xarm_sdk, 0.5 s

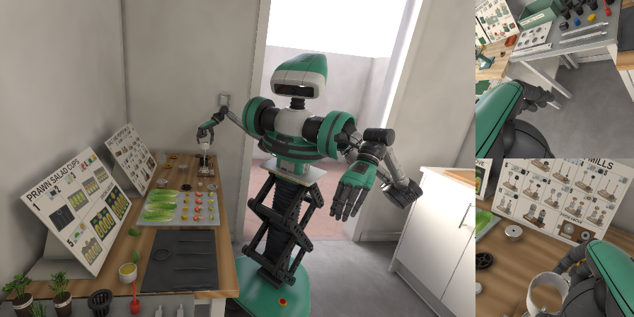R 139 -494 991, 23 29 -93, 80 -61 1, 34, tips 15 13 124, 15 79 125, 7 45 63, -10 42 56, -22 42 51. L 370 386 1064, 0 0 -100, -100 0 0, 96, tips 15 12 123, 21 -106 124, 4 -106 125, -13 -107 122, -28 -104 102. Base. Camera 1053 570 1397, -71 -62 -33, -68 73 10
right.set_servo_cartesian([138.6, -494.4, 991.1, 179.2, -21.6, 53.0])
right.set_gripper_position(301)
right.move_thumb(15.2, 13.2, 124.4)
right.move_index(15.3, 79.2, 125.4)
right.move_middle(6.5, 45.0, 62.7)
right.move_ring(-10.4, 42.4, 55.9)
right.move_little(-22.0, 41.8, 51.1)
left.set_servo_cartesian([370.3, 385.9, 1064.1, 180.0, 0.0, -90.0])
left.set_gripper_position(850)
left.move_thumb(15.1, 12.0, 123.1)
left.move_index(21.1, -105.7, 124.2)
left.move_middle(4.0, -106.2, 125.3)
left.move_ring(-12.5, -106.9, 121.5)
left.move_little(-28.1, -104.4, 102.2)
base.move(0.0, 0.0, 0.0)

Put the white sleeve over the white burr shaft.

right.set_servo_cartesian([134.3, -489.4, 890.5, 179.7, -22.0, 53.4])
right.set_gripper_position(166)
right.move_thumb(16.1, 23.8, 123.5)
right.move_index(16.0, 69.2, 124.5)
right.move_middle(6.6, 45.1, 62.6)
right.move_ring(-10.7, 42.7, 55.6)
right.move_little(-21.6, 41.8, 51.0)
left.set_servo_cartesian([370.7, 385.7, 1064.0, 180.0, 0.0, -90.0])
